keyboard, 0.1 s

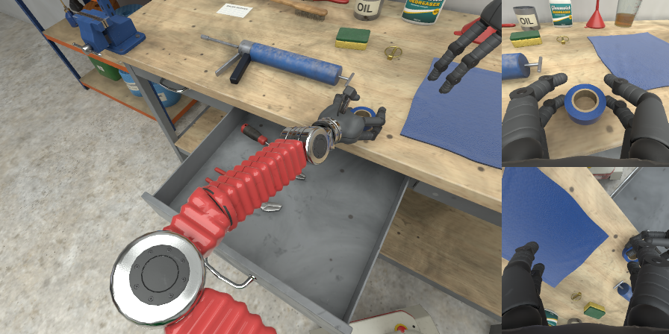R 376 358 418, 0 100 0, -98 0 -19, 126, tips 18 -74 147, 18 74 147, -18 74 147, -18 -74 147. L 213 488 467, 69 34 64, 68 0 -73, 50, tips 19 33 146, 18 -33 146, -18 -36 147, -18 36 147. Camera 690, -10 83 56, 99 12 0

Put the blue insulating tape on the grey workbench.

L> d1 f5 ring 0 -1 0
